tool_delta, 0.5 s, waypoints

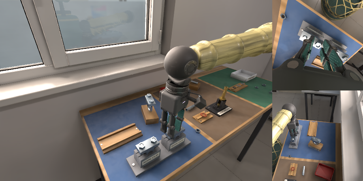R 118 359 355, 0 100 -1, -72 0 -69, 28. Camera 465, 0 51 86, 100 1 0

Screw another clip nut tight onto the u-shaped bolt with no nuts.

R500501500501500408481
